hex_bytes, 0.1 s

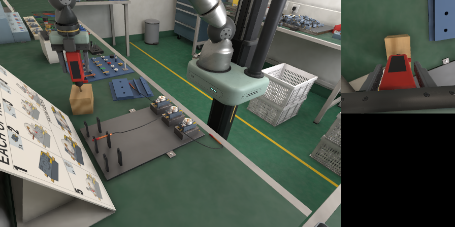R -303 343 688, 0 100 0, 97 0 26, 62. Base. Camera 503, 5 60 80, 100 -8 0

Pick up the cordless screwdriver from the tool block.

800800800800800800703800800800
